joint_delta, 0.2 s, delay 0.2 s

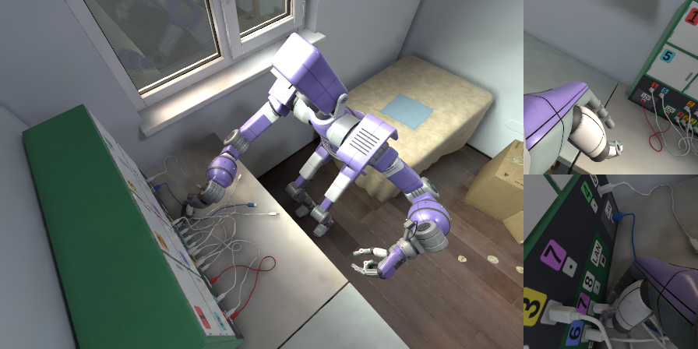R joints 86 19 -50 77 7 -88 155, 723 -166 45, 78 22 -59, -4 -92 -39, 7, tips 15 31 124, 15 63 125, 7 43 74, -10 40 66. L joints -4 37 66 126 95 -68 38, 359 402 162, 42 -73 -54, -86 -50 0, 12, tips 15 -27 124, 15 -66 126, 7 -43 74, -10 -40 66. Torso joints 343. Base. Camera 674 400 1006, -30 -45 -84, -76 64 -7

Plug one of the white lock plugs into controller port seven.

R478523500546500510498499t500500500i499500500m500500500r500500500 L500500500500500500500501t500500501i500500500m500500500r500501500 B500500500
